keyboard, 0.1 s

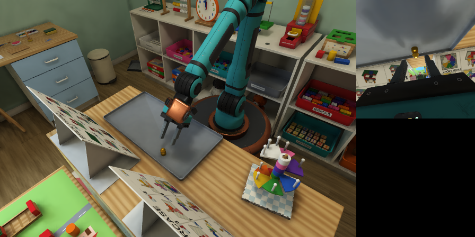R -78 620 530, -40 77 -50, 78 0 -63, 46. Camera 688, -4 69 72, 100 6 0

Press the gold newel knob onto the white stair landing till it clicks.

> a4 f8 s5
